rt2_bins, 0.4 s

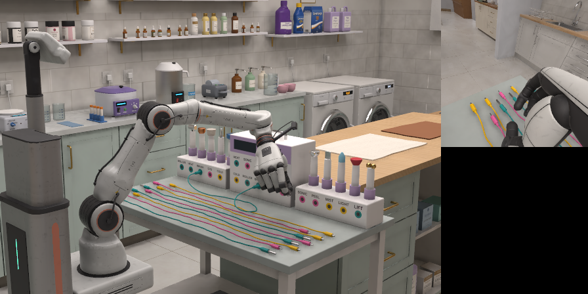R 590 -343 119, 18 -38 -91, -84 -54 6, 13, tips 24 42 155, 25 92 157, 9 62 105, -14 57 94, -30 56 84. Base. Camera -1011 -1597 746, 69 69 -22, 70 -71 0

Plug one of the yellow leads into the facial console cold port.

0 156 64 102 126 129 105 230 128 128 128 128 128 128 128 128 128 128 128 128 128 128 128 128 128 128
